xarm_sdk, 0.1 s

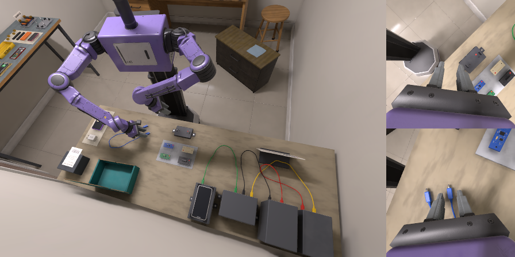R 439 -12 870, -18 38 -91, 91 42 0, 32. L 338 151 996, -18 38 -91, 90 43 0, 32. Base. Camera 874 450 1851, -44 -14 -89, -9 99 -10
right.set_servo_cartesian([439.2, -11.6, 870.1, 180.0, -25.1, 114.9])
right.set_gripper_position(288)
left.set_servo_cartesian([338.0, 151.0, 995.6, -180.0, -24.9, 115.8])
left.set_gripper_position(287)
base.move(0.0, 0.0, 0.0)

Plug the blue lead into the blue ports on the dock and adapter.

right.set_servo_cartesian([436.8, -7.2, 856.0, 179.9, -25.1, 114.9])
left.set_servo_cartesian([337.9, 151.0, 995.6, -180.0, -24.9, 115.8])
base.move(0.2, 0.0, 0.0)
